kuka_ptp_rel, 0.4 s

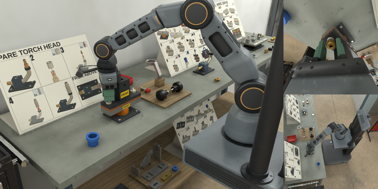R joints -28 32 89 0 58 -30, 508 234 108, 0 0 -100, 85 -53 0, 30. Torso joints 482. Base. Camera -273 878 616, 61 -65 -45, -73 -69 1

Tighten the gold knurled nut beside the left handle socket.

PTP_REL {A1 -0.10, A2 0.05, A3 -0.04, A4 -0.13, A5 0.05, A6 -46.99}
